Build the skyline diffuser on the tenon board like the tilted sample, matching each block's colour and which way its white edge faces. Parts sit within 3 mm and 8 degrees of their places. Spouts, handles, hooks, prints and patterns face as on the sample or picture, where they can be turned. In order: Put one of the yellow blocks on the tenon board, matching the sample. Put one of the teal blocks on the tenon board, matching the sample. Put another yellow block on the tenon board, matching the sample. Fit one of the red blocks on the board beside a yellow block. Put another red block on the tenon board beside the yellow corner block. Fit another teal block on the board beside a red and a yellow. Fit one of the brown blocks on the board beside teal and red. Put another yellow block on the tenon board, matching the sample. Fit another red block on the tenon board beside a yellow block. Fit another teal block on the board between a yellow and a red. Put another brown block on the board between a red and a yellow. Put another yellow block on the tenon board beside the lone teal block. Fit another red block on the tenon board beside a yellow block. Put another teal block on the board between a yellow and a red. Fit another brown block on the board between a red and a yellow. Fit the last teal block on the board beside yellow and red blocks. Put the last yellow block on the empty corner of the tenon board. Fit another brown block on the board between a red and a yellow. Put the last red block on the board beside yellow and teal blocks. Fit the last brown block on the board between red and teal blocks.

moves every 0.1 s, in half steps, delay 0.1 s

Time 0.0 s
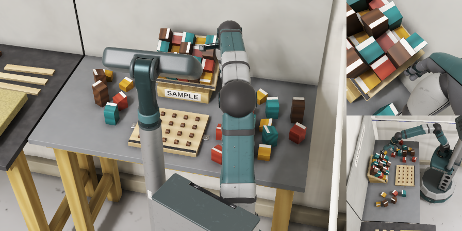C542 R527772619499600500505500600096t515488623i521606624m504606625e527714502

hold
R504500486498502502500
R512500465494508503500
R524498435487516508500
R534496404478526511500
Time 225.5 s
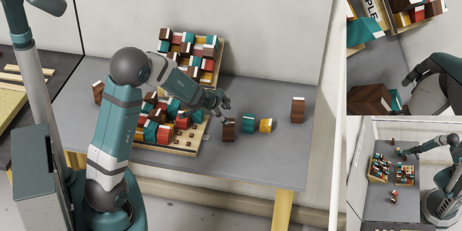C542 R529789574545589502523487596033t515514624i515580625m506543574e462681497

R513482496538562553500
R513490494538562551500
R511496493538564551500
R509506493536564551500
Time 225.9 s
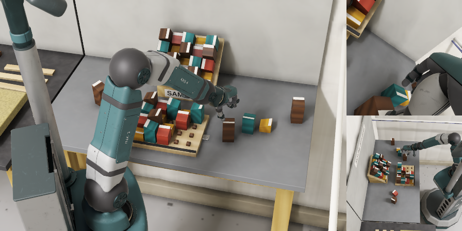C542 R530786574512598514568482571033t515513624i515580625m506543574e462681495

R509514493534560547500
R507516493528548536500
R503514494519532523500
R502508496509516511500
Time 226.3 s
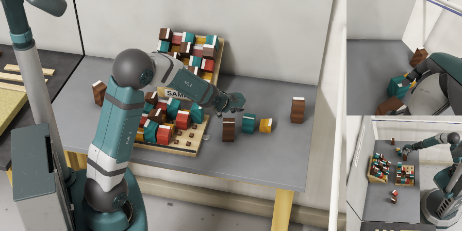C542 R531788573491592537594496533033t515513624i515580625m506543574e464681495

hold
hold
hold
R498512500
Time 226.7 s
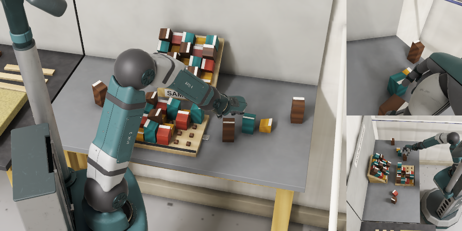C542 R531789573489590542597500526033t515513624i515580625m506543574e464682496

R498524500
R498534500
R500536500
R500530500
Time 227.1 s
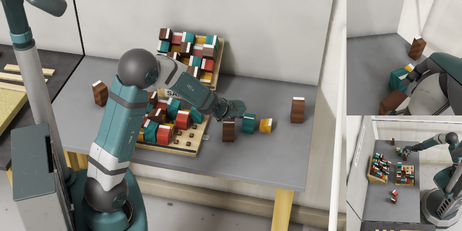C542 R530794573489590542597500526033t515513624i515580625m506543574e466683498

R500520500t500505500i500495500
R500510500
Rt500505500i500495500
Rt500504500i500495500
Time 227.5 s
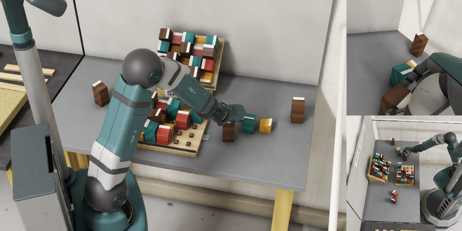C542 R530797573489590542596500526027t515517624i515576626m506543574e469685500

Rt500504500i500494500
Rt500499500i500499500
Rt500503499i501496499m500500499
Rm500500497
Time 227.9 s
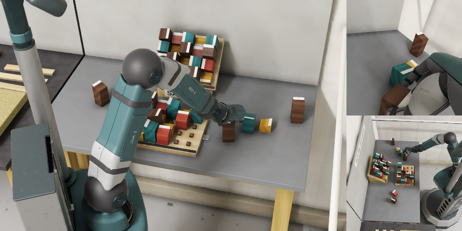C542 R530797573489590542596500526025t515518624i515574626m506543574e469685500

R500500500498498500500t500505499i500496499
R500498502488488497500t500504500m500500497
R500498504479478493500m500500497
R499498506471466488500
